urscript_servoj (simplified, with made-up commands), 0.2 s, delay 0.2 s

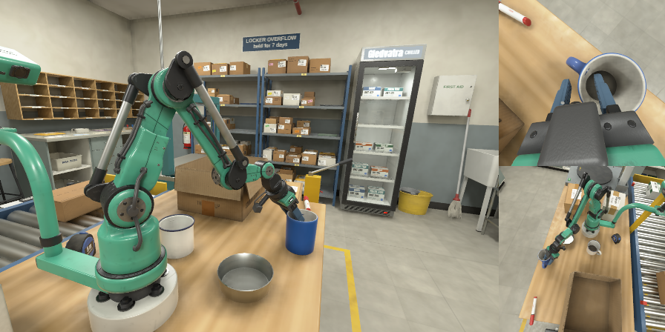R joints 34 24 146 -5 53 8, 325 -234 78, 47 -40 -79, -64 -77 1, 36. Camera -271 -300 355, 92 31 -23, 32 -95 3
servoj([0.5927, 0.4186, 2.5565, -0.0876, 0.9171, 0.1344])
rq_move(134)

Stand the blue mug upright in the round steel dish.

servoj([0.5931, 0.4176, 2.5551, -0.0870, 0.9175, 0.1336])
rq_move(255)
